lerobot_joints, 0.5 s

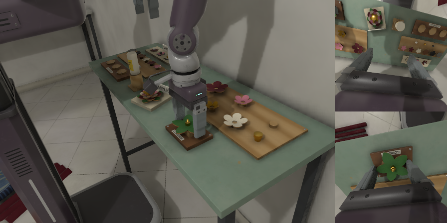R joints 37 64 23 109 1 -15 -37, 272 -348 38, -1 0 -100, 0 100 0, 79. L joints -36 33 9 115 0 24 36, 349 -22 257, 0 0 -100, 0 100 0, 94. Torso joints 842. Base. Camera -4 -791 423, 37 75 -55, 86 -50 -11
{"right_j1.pos": 36.7, "right_j2.pos": 63.5, "right_j3.pos": 22.7, "right_j4.pos": 109.0, "right_j5.pos": 0.6, "right_j6.pos": -14.8, "right_j7.pos": -37.0, "right_grip.pos": 84, "left_j1.pos": -36.1, "left_j2.pos": 32.6, "left_j3.pos": 9.1, "left_j4.pos": 114.8, "left_j5.pos": 0.0, "left_j6.pos": 23.5, "left_j7.pos": 36.1, "left_grip.pos": 100, "t1.pos": 842.3, "forward.pos": 0.0, "left.pos": 0.0, "turn_left.pos": 0.0}

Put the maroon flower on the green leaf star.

{"right_j1.pos": 36.6, "right_j2.pos": 61.3, "right_j3.pos": 22.7, "right_j4.pos": 110.7, "right_j5.pos": 0.6, "right_j6.pos": -14.3, "right_j7.pos": -37.5, "right_grip.pos": 100, "left_j1.pos": -36.1, "left_j2.pos": 32.5, "left_j3.pos": 9.1, "left_j4.pos": 114.9, "left_j5.pos": 0.0, "left_j6.pos": 23.5, "left_j7.pos": 36.1, "left_grip.pos": 100, "t1.pos": 842.3, "forward.pos": -0.1, "left.pos": 0.0, "turn_left.pos": 0.0}
